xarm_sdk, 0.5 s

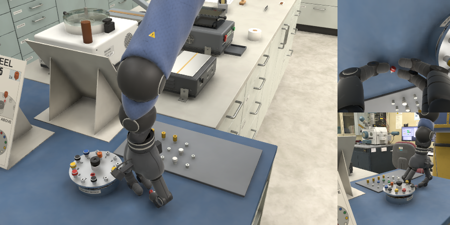R 737 92 6, -1 -12 -99, 86 -50 5, 18, tips 0 -21 158, 15 20 160, -15 20 160. Base. Camera 490 667 659, 27 -79 -55, -95 -32 0
arm.set_servo_cartesian([737.2, 92.2, 5.6, 177.0, 6.4, 59.6])
arm.set_gripper_position(101)
arm.move_thumb(0.0, -21.0, 158.1)
arm.move_index(15.2, 19.8, 159.6)
arm.move_middle(-15.2, 19.6, 159.7)
base.move(0.0, 0.0, 0.0)

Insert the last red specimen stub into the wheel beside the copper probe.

arm.set_servo_cartesian([737.3, 92.2, 5.6, 177.0, 6.4, 59.6])
arm.set_gripper_position(14)
arm.move_thumb(0.0, -14.3, 158.1)
arm.move_index(15.2, 11.9, 159.6)
arm.move_middle(-15.2, 10.2, 159.8)
